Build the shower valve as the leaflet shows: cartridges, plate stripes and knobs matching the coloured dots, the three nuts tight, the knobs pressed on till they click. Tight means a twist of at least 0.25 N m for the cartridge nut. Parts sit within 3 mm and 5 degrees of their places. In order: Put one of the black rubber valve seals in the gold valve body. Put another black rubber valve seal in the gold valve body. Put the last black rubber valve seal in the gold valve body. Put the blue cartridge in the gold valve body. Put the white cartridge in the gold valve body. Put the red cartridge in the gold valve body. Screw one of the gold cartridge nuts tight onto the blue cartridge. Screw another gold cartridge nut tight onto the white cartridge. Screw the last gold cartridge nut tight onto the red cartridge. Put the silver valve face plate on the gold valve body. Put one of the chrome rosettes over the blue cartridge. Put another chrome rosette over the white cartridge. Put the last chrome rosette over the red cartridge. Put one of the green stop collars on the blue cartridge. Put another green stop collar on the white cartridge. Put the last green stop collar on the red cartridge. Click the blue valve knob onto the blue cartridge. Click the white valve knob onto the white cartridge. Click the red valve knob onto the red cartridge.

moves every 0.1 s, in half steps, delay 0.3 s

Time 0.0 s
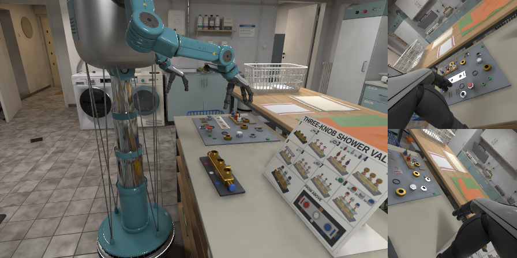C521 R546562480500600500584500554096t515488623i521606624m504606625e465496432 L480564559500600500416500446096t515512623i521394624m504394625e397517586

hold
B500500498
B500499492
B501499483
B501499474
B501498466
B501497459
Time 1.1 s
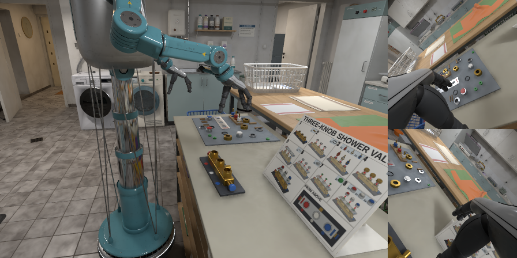C521 R539562463500600500590500543096t515488623i521606624m504606625e455495427 L484564550500600500410500457096t515512623i521394624m504394625e404517587

B503495429
B503495425
B502495422
B502495420
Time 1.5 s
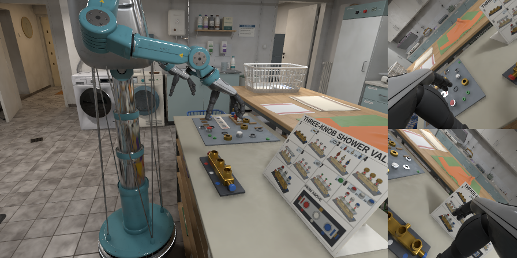C521 R528562442500600500596500527096t515488623i521606624m504606625e437495420 L487564537500600500404500472096t515512623i521394624m504394625e416517587

B503494419
B503494419
B503495419
B502495420
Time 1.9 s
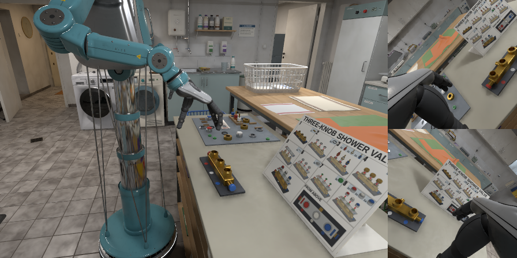C521 R502562414500600500600500501096t515488623i521606624m504606625e412495416 L488564516500600500400500499096t515512623i521394624m504394625e431517584

B502495422
B502495426
B503495430
B503496434
